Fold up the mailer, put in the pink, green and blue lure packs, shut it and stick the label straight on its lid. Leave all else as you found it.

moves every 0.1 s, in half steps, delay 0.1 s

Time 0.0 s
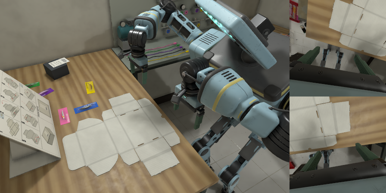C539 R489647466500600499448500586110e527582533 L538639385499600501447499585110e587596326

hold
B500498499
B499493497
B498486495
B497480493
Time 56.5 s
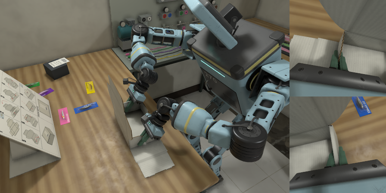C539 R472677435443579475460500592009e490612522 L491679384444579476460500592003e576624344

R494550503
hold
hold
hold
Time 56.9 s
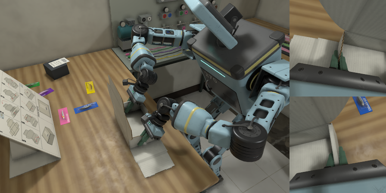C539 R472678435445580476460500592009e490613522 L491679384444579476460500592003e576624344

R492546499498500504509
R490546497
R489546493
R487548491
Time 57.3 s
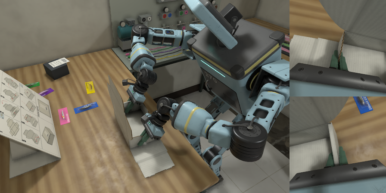C539 R472678435446581476460501592010e490613522 L491679384444579476460500592003e576624344

hold
hold
hold
R491528495e499506494
R496510496501502508510
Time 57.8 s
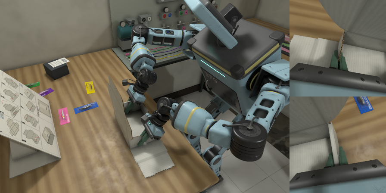C539 R472678435446581476460501592010e490612522 L491679384444579476460500592003e576623344

R494496497505502511509
R492490497512500513516
R488490497520500514500
R486494500524502515500
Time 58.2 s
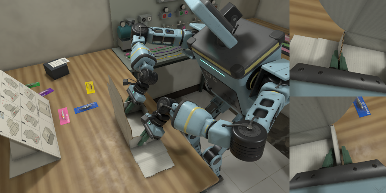C539 R471676435442579483460490591031e491610518 L491679384444579476460500592003e576623344

R488500499524502513500
R490504501521500510489
R492506501
R496510500504500502500
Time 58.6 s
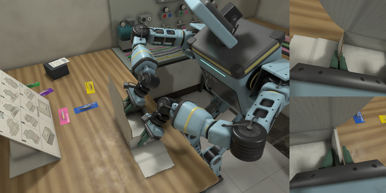C539 R469676435436577494462475589022e492608511 L491679384444579476460500592003e576623344

R496516498e501502494
R494524499e501504490
Re499508494
R496520500
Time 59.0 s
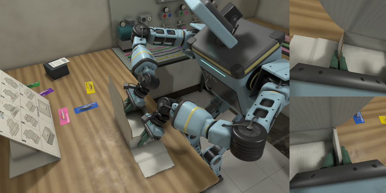C539 R469677435436577494462475589023e492608510 L491679384444579476460500592003e576623344

hold
hold
R494526499
R490534499
R488542499
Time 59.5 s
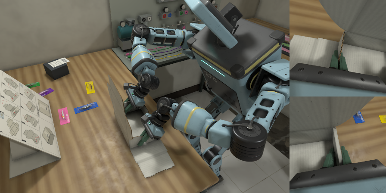C539 R469677435436577494462475589023e492609510 L491679384444579476460500592003e576623344

R486548500
R484548498
R484546498
hold
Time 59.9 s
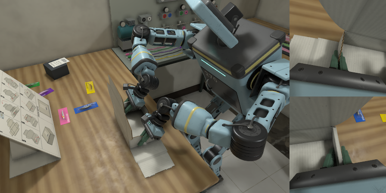C539 R469678435438578494461475589023e492609510 L491679384444579476460500592003e576623344

hold
R482546500503500508510
R480546500505500507506
R480546500505502507500
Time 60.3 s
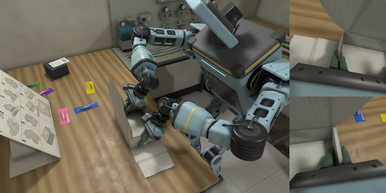C539 R469678436437578495461474588033e492609510 L491679384444579476460500592003e576623344

R478546503505502509500
hold
hold
hold
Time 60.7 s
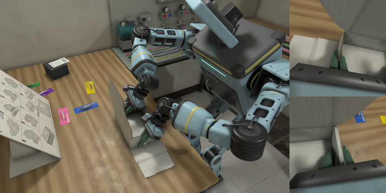C539 R469678435437578496460472587030e492609509 L491679384444579476460500592003e576623344

R478546505503504510500
R476546505505504511500
R476546505505504511500
R477546507505506511500
R477546507507506511500
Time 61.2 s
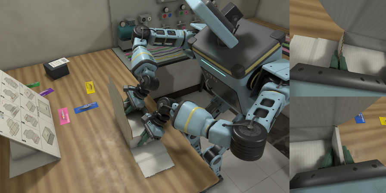C539 R469678435437577497459470586031e492609509 L491679384444579476460500592003e576623344

R477546507507506511500
R475546509505506511500
R477546509505506511500
R477546509505506511500
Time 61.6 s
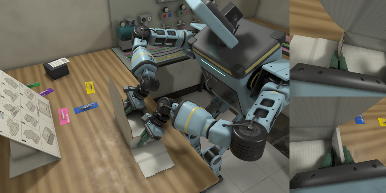C539 R469678435436577499460467585033e492609507 L491679384444579476460500592003e576623344

hold
hold
R488528503502502504509e501506490
R498512498498500500510e500498498
R503500494488502497503e499498510
